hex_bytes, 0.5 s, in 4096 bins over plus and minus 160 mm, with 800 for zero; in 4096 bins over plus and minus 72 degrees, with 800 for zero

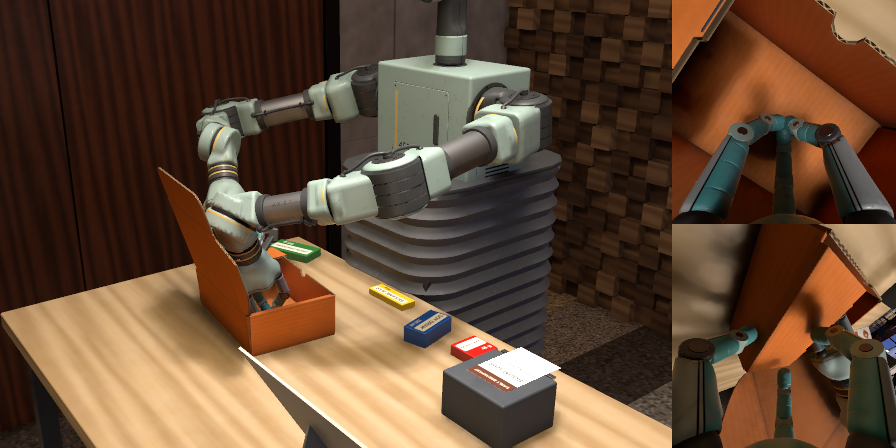R -205 561 1387, 14 75 -64, 38 -64 -67, 65, tips 0 -43 146, 36 22 145, -32 19 145. L -129 641 1298, 20 91 35, 97 -24 5, 0, tips 0 7 147, 7 -2 146, -4 -2 145. Base. Camera 657, 0 34 94, 100 1 0

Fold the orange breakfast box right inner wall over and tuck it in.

8107D786F9138027CA8E88007F480782A8138127D8817813800800800800800800E59800800800800800800800800800800800800
